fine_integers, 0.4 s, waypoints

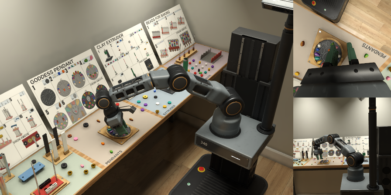R 460 -335 850, -25 33 -91, 79 61 0, 28. Base. Camera 1399 518 1879, -66 -50 -56, -60 80 0
46032,-33505,84992,-12044,-24641,-2679,2811,0,0,0

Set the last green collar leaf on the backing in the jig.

53308,-31800,84634,-18872,-20616,-4248,2810,7,-4,1
